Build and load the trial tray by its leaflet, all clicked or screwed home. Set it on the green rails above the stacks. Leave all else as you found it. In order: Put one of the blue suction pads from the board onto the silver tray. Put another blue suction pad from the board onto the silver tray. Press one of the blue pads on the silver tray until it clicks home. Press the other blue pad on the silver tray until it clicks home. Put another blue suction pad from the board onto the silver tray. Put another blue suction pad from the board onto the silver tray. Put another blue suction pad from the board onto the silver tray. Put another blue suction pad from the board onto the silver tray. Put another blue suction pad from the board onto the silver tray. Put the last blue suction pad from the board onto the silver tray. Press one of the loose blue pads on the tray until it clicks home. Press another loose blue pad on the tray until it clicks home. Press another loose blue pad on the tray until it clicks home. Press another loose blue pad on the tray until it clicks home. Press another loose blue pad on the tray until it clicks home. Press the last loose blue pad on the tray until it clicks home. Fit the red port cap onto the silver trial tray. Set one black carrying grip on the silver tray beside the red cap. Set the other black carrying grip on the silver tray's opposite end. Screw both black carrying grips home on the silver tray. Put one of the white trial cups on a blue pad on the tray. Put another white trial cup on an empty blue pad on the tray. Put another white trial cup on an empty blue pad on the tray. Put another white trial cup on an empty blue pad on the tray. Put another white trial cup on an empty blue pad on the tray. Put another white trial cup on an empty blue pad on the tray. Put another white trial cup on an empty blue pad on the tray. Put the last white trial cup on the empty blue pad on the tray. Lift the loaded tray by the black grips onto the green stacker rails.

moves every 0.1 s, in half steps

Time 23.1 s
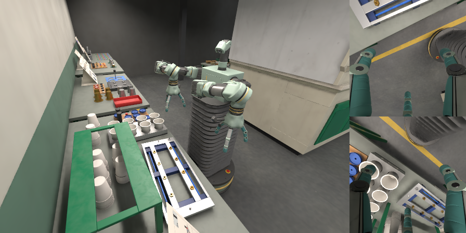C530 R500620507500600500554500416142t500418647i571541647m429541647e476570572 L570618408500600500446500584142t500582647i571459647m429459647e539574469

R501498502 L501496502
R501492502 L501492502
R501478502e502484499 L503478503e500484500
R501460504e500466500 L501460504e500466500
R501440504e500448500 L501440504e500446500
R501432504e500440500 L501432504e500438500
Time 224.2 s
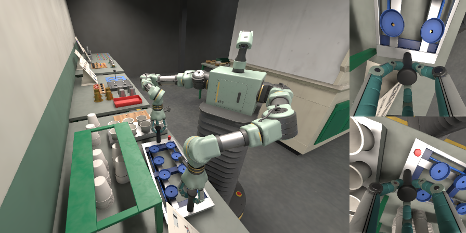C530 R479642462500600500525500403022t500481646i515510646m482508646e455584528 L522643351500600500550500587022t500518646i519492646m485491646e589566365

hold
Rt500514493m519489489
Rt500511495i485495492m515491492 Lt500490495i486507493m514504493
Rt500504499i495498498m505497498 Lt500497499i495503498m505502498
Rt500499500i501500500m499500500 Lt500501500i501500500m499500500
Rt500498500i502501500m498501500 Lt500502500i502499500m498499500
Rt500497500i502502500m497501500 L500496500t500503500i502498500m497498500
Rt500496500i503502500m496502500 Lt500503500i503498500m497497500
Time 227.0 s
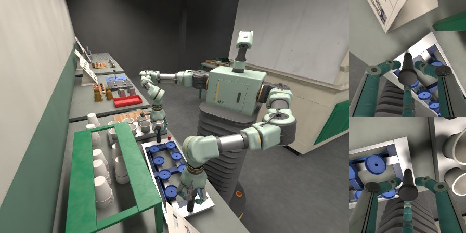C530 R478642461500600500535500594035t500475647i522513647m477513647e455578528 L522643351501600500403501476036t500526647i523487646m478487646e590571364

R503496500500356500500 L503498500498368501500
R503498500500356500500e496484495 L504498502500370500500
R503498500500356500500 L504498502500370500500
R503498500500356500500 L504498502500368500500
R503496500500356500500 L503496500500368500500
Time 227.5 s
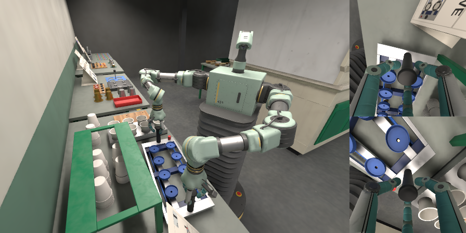C530 R478642461500600500441500581035t500475647i522513647m477513647e455576527 L522643351500600500459500409036t500526647i523487646m478487646e590573364

R504496502500356500500 L504496502500368500500
R504496502500356500500t500504500i496498500m504498500 L503498500500368500500t500496500i497501500m503502500
R504496502500356500500t500505500i495497500m505498500 L504498502500368500500t500495500i491505500m508505500
R503498500500364500500t500505500m505498500 L504498502500374500500t500495500e500524503
R503498500500402500500t500505500i495497500m505497500 L503498500500408500500t500495500i496502500m504502500
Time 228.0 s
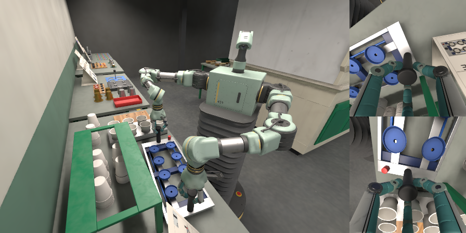C530 R478642462500600500401500486026t500479647i518511647m481511647e455574527 L522643351500600501554500416025t500521647i518491647m483489647e591576364

R503500500500452500500t500505500i495497500m505497500 L503500500500456500500t500495500i501498500m499500500
R503500500500522500500t500505498i493496497m507496497 L503500500500522500500t500497498i493502497m505504497
R503500500500582500500t500510495i487491492m515493492 L503500500500576500500t500493496i485507493m512508494
R503500500500622500500t500514492i481488487m521490487 L501498502500610500500t500492495i482509491m516509492
R503498500500638500500i482489489 L503498500498626501500i484509492
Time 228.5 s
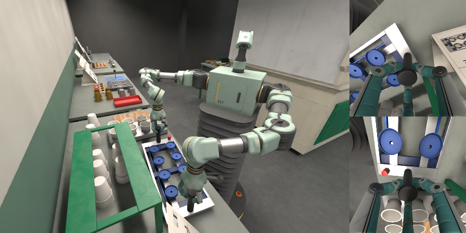C530 R478643462500600500401500516022t500481646i517509646m484511646e455575527 L522643351501600501529500404022t500518646i517491647m483491646e591576364

R503496500500642500500i481490489m517488489 L503496500498630501500t500491496m516506492
R503496500500644500500t500509496i486494493m511491494e500506497 L503496500501632502500i483510491m517506492
R503496500500644500500 L503496500500632500500t500490495i482510490m519507491
R503496500500644500500 L504496499500632500500t500489495
R503496500500644500500 L504496499498632501500m520507490
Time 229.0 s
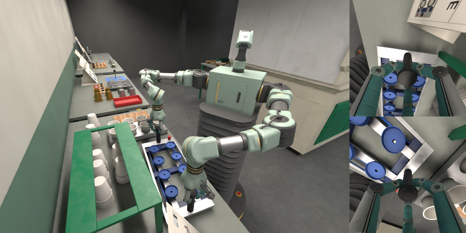C530 R478643462501600500459500591022t500481646i517509646m484511646e455576528 L522643351501600500442500418022t500518645i517491646m483491646e590573364

R503496500500644500500t500511495i484493492m513489492 L506496501500632500500t500488495i480512489m521508489
R503496500501644502500t500512494i482492490m515488491 L504496499500632500500m522508489
R504496499501644502500t500509496i485495493m511491494 L504496499500632500500
R504496499501644502500i486495493 L504496499500632500500
R504496499500644500500e499504496 L504496499500632500500
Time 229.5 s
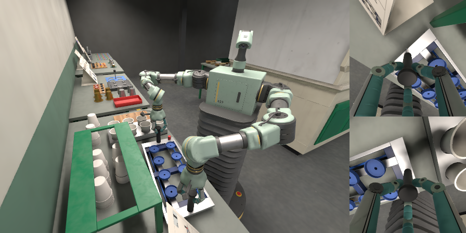C530 R478643462500600500554500584023t500481646i517509646m484510646e455579528 L522643351501600500400501496022t500518646i517492646m483491646e590570364

R504496499500644500500t500511495i484493492m513490492 L504496499500632500500t500488494m523507488
R504496499500644500500t500512494i482492491m515489491 L504496499501632502500
R504496499501644502500t500514493i480491489m516487489 L504496499501632502500
R504496499501644502500m516488490 L506496498500632500500
R504496499500644500500i480492489 L506496498498632501500m523506488
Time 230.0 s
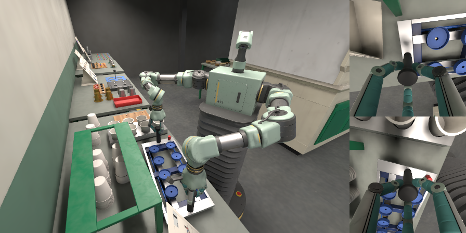C530 R478643462500600500600500501022t500481646i517509646m484510646e455580527 L522643351500600500435500576022t500519646i517492646m483491646e590568365

R503494500500644500500 L503496497498632501500
R504494499498644501500 L503496497500632500500
R504494499500644500500 L503496497500632500500
R504494499500644500500 L503496497500632500500
R504494499500636500500 L503496497500624500500t500487494m522505489
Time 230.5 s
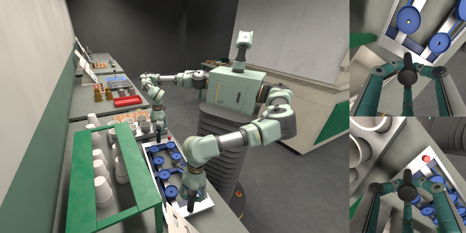C530 R478643462500600500555500417022t500481646i517509646m484509646e455583528 L522643351500600500521500598022t500519646i518493646m484491646e589566365

R504494499500600500500 L503496497500592500500
hold
R503494500500522500500
Li478509489
hold
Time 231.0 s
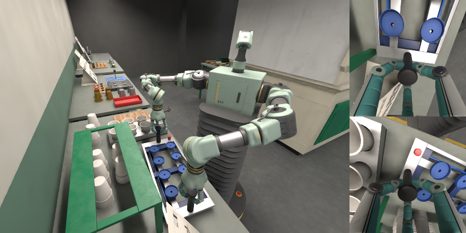C530 R478643462500600500524500403022t500481646i516509646m483509646e456585528 L522643351500600500550499587022t500519646i518493647m485490646e589566365

L502496499498500501500
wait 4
Li478508488
R504492499
hold
hold
hold
Rt500507497i490496496m509494496 Lt500494497i488504495m511503495
Rt500501500i499500500m501500500 Lt500501500i499500500m501500500
Rt500499500i501501500m499501500 Lt500501500i501499500m499499500
Rt500498500i502501500m498501500 Lt500502500i502498500m498498500
Rt500497499i503502499m497502499 L503496500t500503500i503498500m497497500
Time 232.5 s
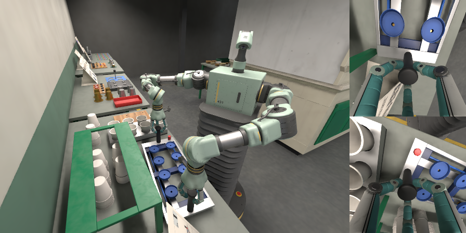C530 R478642461500600500524500403026t500478647i518510646m481510647e456585528 L522643351500600500550500586026t500522646i520493647m483490646e589566365

R503496500t500497499 Lt500504500i504496500m495497500
Lt500504500i503496500
Rt500499500i502501500m498501500 Li501496500m497499500
Ri502501501 Lt500501500
Rt500499501
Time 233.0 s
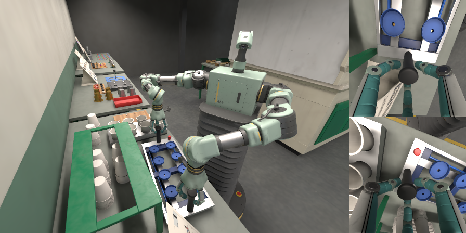C530 R478642461500600500524500403033t500475646i521512646m478512646e456585528 L522643350500600500550500587036t500527646i523487647m478487647e589566365

R503498500500476500500 L504498502500478500500
R503498500500434500500m499501500e497490497 L504498502501440502500
R503498500500394500500 L504498502501402502500
R503496500498368501500 L504498502500378500500e496514501
R503496500498360501500 L504498502500370500500
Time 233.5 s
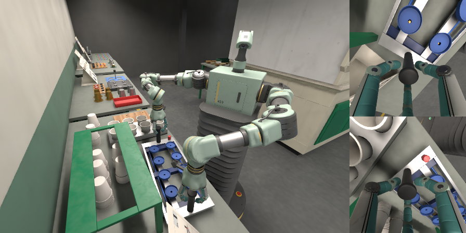C530 R478642461500600500571500430035t500474647i522513647m477513646e455583528 L522643351500600500501500600036t500526646i523487647m478487647e589566365

R503496503500356500500 L504498502500368500500
R501496502500356500500 L503496500500368500500
R503498500500356500500 L503496500500368500500
R503498500500356500500 L503498500500368500500
R503498500500356500500 L503498503498368501500
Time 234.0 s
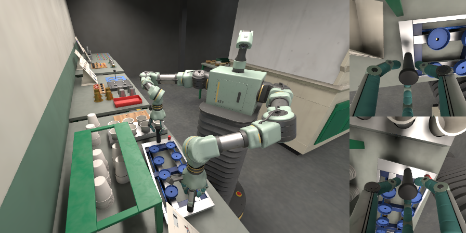C530 R478642461500600500598500522035t500474647i522513647m477513646e455581528 L522643351500600500422500562036t500526646i523487647m478487647e589568365

R503496500500356500500 L504498502498368501500
R503496500498356501500 L504498502500370500500
R503496500498358501500e497484497 L504498502500370500500
R504498502500356500500 L503496500500368500500
R503496500500356500500 L503496500500368500500
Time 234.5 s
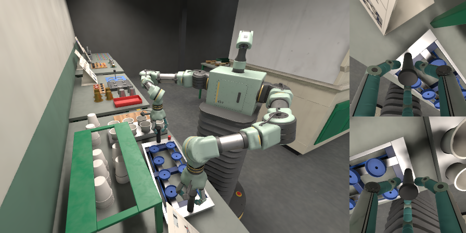C530 R478642461500600500535500594035t500474647i522513647m477513646e455578528 L522643351500600500403500477036t500526646i523487647m478487647e590570364

R503496500500356500500 L503496500500368500500e498522501
R503496500500356500500 L504498502500368500500
R504498502500356500500 L504498502500368500500
R504498502500356500500 L504498502500368500500
R503498500500356500500 L503496500500368500500
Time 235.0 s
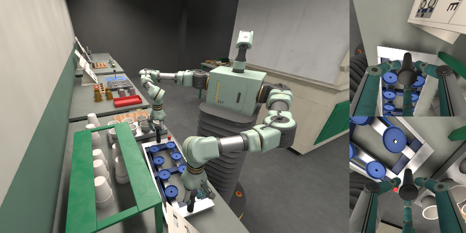C530 R478642461500600500441500580035t500474647i522513647m477513646e455576527 L522643351500600500459500409036t500526646i523487647m478487647e590573364

R501496502500358500500 L504498502500368500500
R503496500500358500500 L504498502500368500500
R503496500500356500500t500506500i496498500m506496501e498486494 L504498502500368500500t500492500i495503500m504503500
R503498500500356500500m509495501 L503496500500368500500t500490500
R503498500500380500500t500506500i495497500m506497500 L503498500500390500500t500495500i495503500m504503500
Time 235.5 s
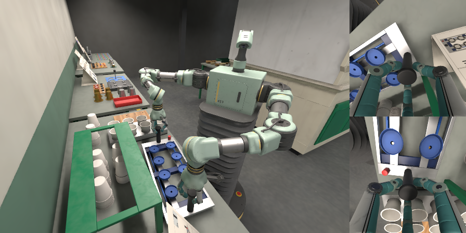C530 R478642462500600500400500495027t500479647i519511647m481510648e455574527 L522643350500600501547500412027t500519647i520489647m481489647e591576364

R503500500500422500500t500506500i495497500m501500500 L504500502500430500500t500495500i494503500m504503500
R502500499500486500500t500502500i495497500m501501499 L503500503500488500500t500501500i498500499m504502500
R502498499500554500500t500505498i494496497m511495496 L503500500500550500500t500497498i495502497m504502498
R501498502500604500500t500509495i489493493m517491492 L503500500500596500500t500491495i487506493m511506494
R501498502500632500500t500511494i488493492m519490491 L503498500500622500500t500488495i485508493m514507493
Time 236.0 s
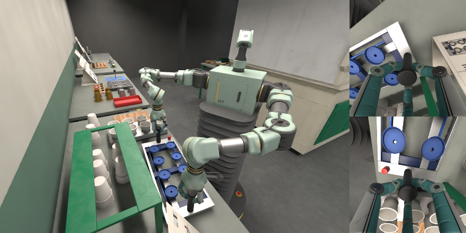C530 R478642461500600500400500506023t500481647i517508646m483511647e455574527 L522643351501600501537500407023t500518646i518490646m483491646e591576364

R503498500500642500500i487495493m516489491 L503496500498630501500
R503496500500644500500m514489492 L504496502498632501500t500490496i487509493
R503496500498644501500t500511495i485496493m515487491e500508497 L504496502500632500500
R503496500498644501500t500510496i486496494m514488492 L504498502500632500500
R504496499498644501500m514488492 L504496502500632500500i487510493m515506493
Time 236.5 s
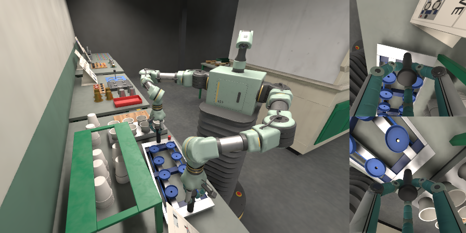C530 R478642461500600500442500581022t500482646i517508646m483510647e455576528 L522643351501600500458500409022t500518646i517490646m482491646e590573364

R506496501500644500500i486496494 L506496501500632500500m514505493
R506496501500644500500 L506496501500632500500t500489495i486511492m517506492
R506496501500644500500t500511495i485496493m514487491 L506496501500630500500t500487494i484512491m518507491
R506496501500644500500t500512494i483495492m516485490 L506496501500630500500t500486493i482512490m520508489
R506496501500644500500t500514493i481494490m518484489e499504496 L506496501500632500500
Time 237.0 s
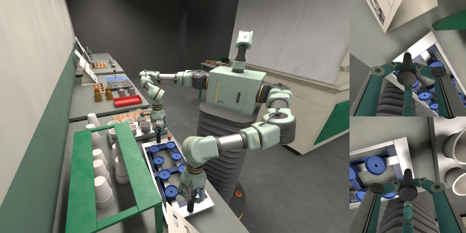C530 R478642462500600499536501593022t500481646i517509646m483510647e455579528 L521643351501600500403500477022t500518646i517490646m482491646e590570364

R504496499500644500500t500515493i480494490m518484488 L504496499500632500500i483512490
R504496499500644500500 L506496498500632500500
R504496499500644500500m518484488 L506496498500632500500
R504496499500644500500 L506496498500632500500
R506496498500644500500 L505496496500632500500
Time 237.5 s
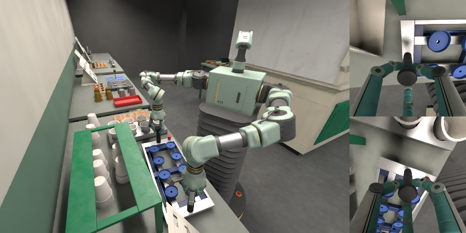C530 R478643462500600500599500510022t500482646i517509646m483510647e455580528 L522643351501600500429500570022t500518646i517491646m483492646e589568365

R506496498500642500500 L505496496500632500500i483512490m520507490
R506496498500642500500 L505496496500632500500
R503496497500644500500 L505496496498632501500
R503496497500644500500i480496490m518484488 L503496497500632503500
R503494497500644500500 L503496497500632503500
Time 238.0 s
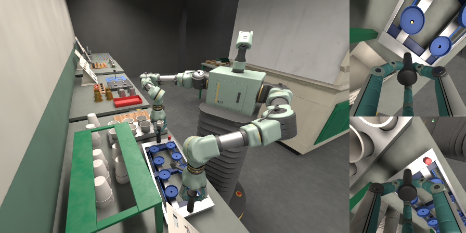C530 R478643462500600500563500423022t500481647i516509646m482509647e455583528 L522643351500600500511500599022t500518646i518492646m483492646e590567365

R503494497500620500500 L503496497500610500500
R503494497500578500500 L503496497500572500500
hold
Ri483494490
hold
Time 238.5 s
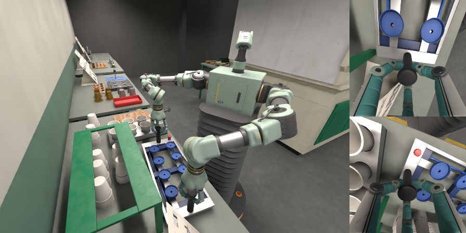C530 R479643462500600500524500403022t500481647i515510646m481508647e456585528 L522644351500600501550499587022t500518646i518492646m484491646e589566365

hold
Rt500512495i487495494m515489492 Lt500489495i486508493m514505493
Rt500504498i495498498m505496498 Lt500496498i495503498m505502498
Rt500499500i501500500m499500500 Lt500501500i501500500m499500500
Rt500498500i502501500m498501500 Lt500502500i502499500m498499500
R502496499t500497500i503502500m497502500 L502496499t500503500i502498500m497498500
Rt500497499i503503499m497502499 Lt500503500i503498500m497497500
Rt500496499i504503500m497503499 Lt500504500i503497500m496497501
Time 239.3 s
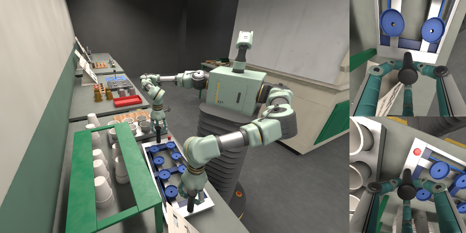C530 R478642461500600500524500403030t500477647i518511646m478510647e455585528 L522643350500600500550500587029t500523647i521490647m481490646e589566365

Ri504502500m499503499 Lt500504500i501497500
Rt500498500i503501501
Lt500501500m499499500
R503498500500494500500e499494493 L504496502500494500500
R503498500500456500500 L504498502500460500500
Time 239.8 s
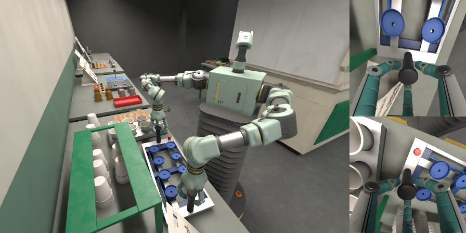C530 R478642461500600500525500403036t500474646i522513646m477512646e455585528 L522643351500600500549500587036t500526647i522487647m478487647e589566365

R503496500500414500500 L504498502500420500500e497516500
R501498502500378500500 L503498503500388500500
R501498502500362500500 L504498502500374500500
R503496500500358500500 L503496500500370500500
R503496500500356500500 L503498500498368501500
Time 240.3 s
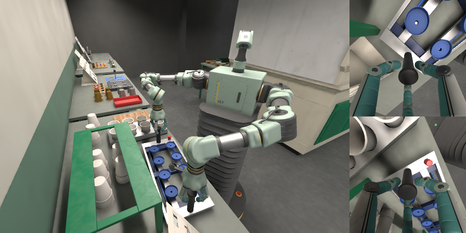C530 R478642461500600500584500446036t500474646i522513647m477513646e455582528 L522643351500600500484500599036t500526647i522487647m478487647e590568365

R504496502500356500500 L503498500500368500500
R504498502500356500500 L504498502500368500500
R504498502500356500500 L504498502500368500500
R503498500500356500500 L504498502500368500500
R503496500500356500500e496482498 L504498502500368500500
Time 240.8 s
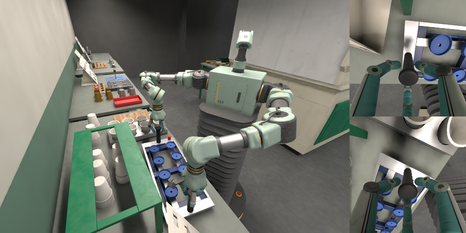C530 R478642461500600500591500541036t500474646i522513647m477513646e455580528 L522643351500600500412500547036t500526647i522487647m478487647e590569364

R503496500500358500500 L503496500500368500500
R503496500500358500500 L503496500500368500500
R503496500500356500500 L503496500500368500500
R503496500500356500500 L504498502500368500500
R503498500499356498500 L504498502500368500500
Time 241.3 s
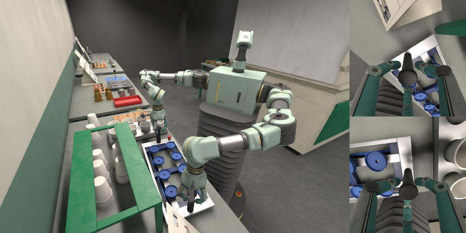C530 R478642461500600500516500599036t500474646i522513647m477513646e455577527 L522643351500600500409500459036t500526647i522487647m478487647e590571364

R503498500499356498500 L504498502500368500500
R501498502499356498500 L504496502500368500500
R501496502498356501500 L504498502500368500500
R503496500498356501500 L503496500500370500500
R503496500500356500500 L503498500500370500500
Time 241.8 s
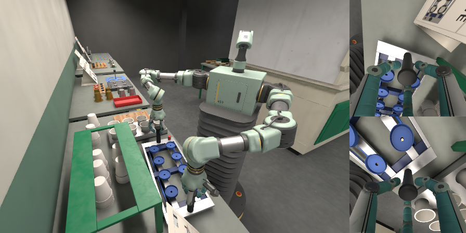C530 R478642461500600500426500567036t500474646i522513647m477513646e455576528 L522643351500600500476500403036t500526647i522487647m478487647e591573364

R503498500500356500500t500504500i497498500m503499500e497486493 L503498500500368500500t500496500i496502500m504502500
R503498500500358500500t500510500i496497500m509495500 L504498502500368500500t500490500i495502500
R503498500500364500500i496497500 L504498502500374500500t500495500i495503500m504503500
R504498502500400500500t500505500i496497500m504498500 L504498502500408500500t500495500i495503500m505503500
R503498500500450500500t500499500i496497500m499501499 L503498503500456500500t500499500i499500500m505503500
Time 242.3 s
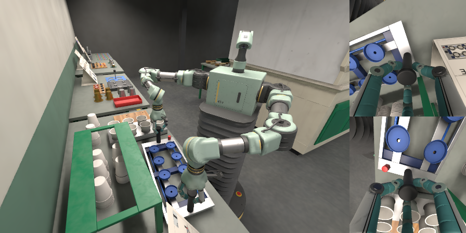C530 R478642462500600500402500480025t500481647i518511647m481509648e455574527 L522643351500600500559500419026t500520647i519490647m482489647e591576364

R502498499500524500500t500502500i499499500m504500499 L501500502500522500500t500493497i491504496m508505496e491508505
R502498499500584500500t500513494i486492492m518491491 L501500502500576500500t500482491i477512486m521513486
R503498500500624500500t500522488i477487484m529485483 L503500500500612500500t500480489i473514483m523514484
R503498500500642500500t500523487i474487483m529483481 L503496500500628500500t500480489m524513484
R503496500500646500500t500520489i476489485m526484483 L503496500500632500500
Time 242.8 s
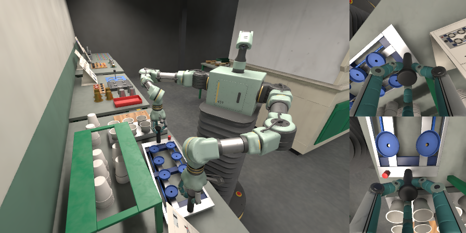C530 R478643461501600500404501526021t500483646i517508646m483510647e455575527 L522644351500600500520500402021t500517646i517491646m483491646e591575364

R503496500500648500500t500520489i475489485m526483483 L503496500500632500500t500480489i474515483m525513483
R503496500501648502500t500522488i472487482m529481480e497504497 L504496502500632500500i474515482m526514483
R503496500501648502500t500525486i470486479m531479477 L504496502498632501500
R504496502501646502500t500524486i471486480m530480478 L506496501498634501500
R504496502498646501500i470486479m530480477 L506496501500634500500t500479489i474516482
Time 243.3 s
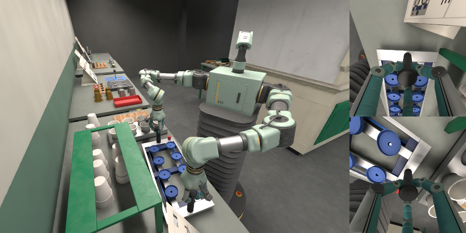C530 R478643461500600500472500596021t500483646i517508646m483510646e455577527 L522644351500600500434500425021t500517646i517491646m483491646e590572364

R504496502498648501500t500519490i476490486m524483484 L506496501500634500500m527513483
R504496502500648500500t500520489i474489484m526482482 L506496501500632500500t500476487i471518479m530515479
R506496501500648500500t500523487i471488481m528480479 L504496499500632500500t500474484i468519475m533516475
R506496501500648500500t500525485i469486478m531479476 L506496498500632500500t500471482i465521471m536518471
R506496501500648500500 L506496498500634500500
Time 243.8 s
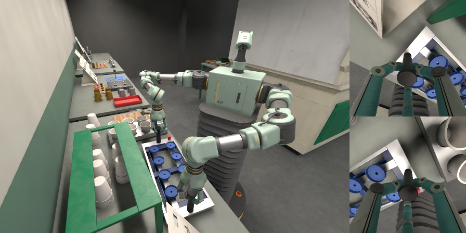C530 R478643461500600499567500574021t500483646i517508646m483509646e455579528 L521644351501600500400501507021t500517646i517491646m483491646e590570364

R506496501500648500500 L506494498500634500500
R507496499502646499500m531479476e499506493 L506494498498634501500
R507494499502646499500 L506494498498632501500
R506494498500646500500 L506494498498632501500i467521473m537516472
R506494498500640500500i468487478m530478476 L506494498500626500500
